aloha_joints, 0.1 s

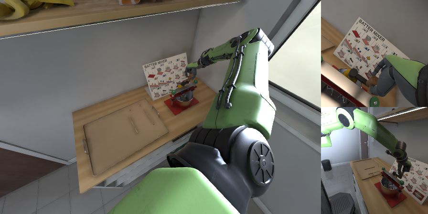R joints -56 111 57 29 115, 468 -650 222, -2 -1 -100, 100 -9 -2, 18, tips 10 24 124, 19 69 125, 7 45 70, -10 41 62. Torso joints 777. Base. Head -41 53. Camera 107 -49 725, 46 -40 -80, -65 -76 0
[-0.969, 1.939, 0.993, 0.514, 2.009, 0.19, 0.010, 0.024, 0.124, 0.019, 0.069, 0.125, 0.007, 0.045, 0.070, -0.010, 0.041, 0.062, 0.777, 0.000, 0.000, 0.000, -0.713, 0.919]

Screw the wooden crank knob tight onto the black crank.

[-0.970, 1.939, 0.992, 0.514, 2.010, 0.08, -0.003, 0.032, 0.124, 0.031, 0.061, 0.125, 0.007, 0.045, 0.069, -0.010, 0.041, 0.062, 0.777, 0.000, 0.000, 0.000, -0.711, 0.919]
